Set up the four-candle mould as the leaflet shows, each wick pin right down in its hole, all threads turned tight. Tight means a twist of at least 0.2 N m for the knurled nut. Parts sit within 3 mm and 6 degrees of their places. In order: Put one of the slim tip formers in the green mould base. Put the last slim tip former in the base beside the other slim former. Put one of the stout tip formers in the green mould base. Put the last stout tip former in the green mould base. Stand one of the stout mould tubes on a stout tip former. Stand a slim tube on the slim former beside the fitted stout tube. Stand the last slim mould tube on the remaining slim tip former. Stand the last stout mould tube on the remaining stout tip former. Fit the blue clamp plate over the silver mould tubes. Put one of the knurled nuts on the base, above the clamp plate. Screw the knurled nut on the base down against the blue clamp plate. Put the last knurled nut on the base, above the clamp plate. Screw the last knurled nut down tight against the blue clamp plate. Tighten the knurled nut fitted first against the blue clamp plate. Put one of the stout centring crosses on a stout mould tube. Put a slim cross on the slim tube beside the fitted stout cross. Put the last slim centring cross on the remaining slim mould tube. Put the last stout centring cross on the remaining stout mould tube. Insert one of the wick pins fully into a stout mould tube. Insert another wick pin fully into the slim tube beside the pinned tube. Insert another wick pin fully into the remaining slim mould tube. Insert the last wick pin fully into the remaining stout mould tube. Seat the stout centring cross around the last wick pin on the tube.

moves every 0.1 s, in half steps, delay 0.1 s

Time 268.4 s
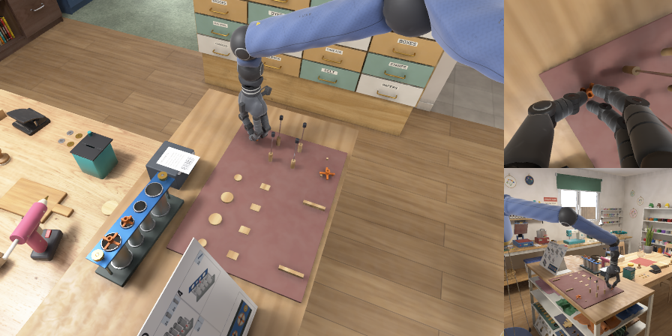C551 R508713467506600497565494424002t500488676i515516679m485508677e584573417

R486414472500496500500
R471412448498490499500
R458422426498484499500
R440436404498478499500
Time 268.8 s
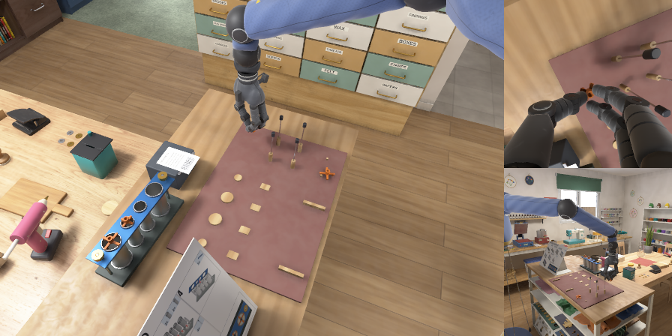C551 R502696458506600498570494429002t500488676i515516679m485508677e587562419

R434452392498476499500
R430468384498476499500e446480482
R430476384500476500500
R428480383500472500500
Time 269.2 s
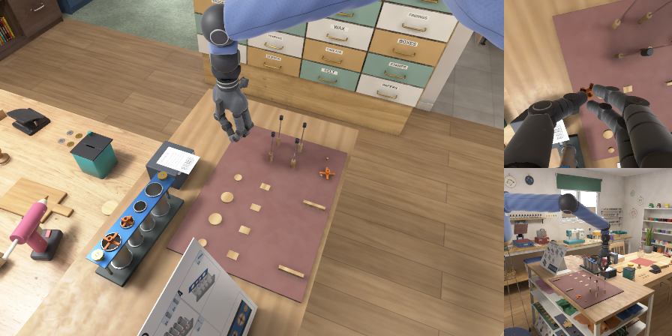C551 R488688435507600499582494442002t500488676i515516679m485508677e579555416

R432482384498472499500
R429480381498472499500
R428480383500472500500i500493497e425490463
R428480383500474500500
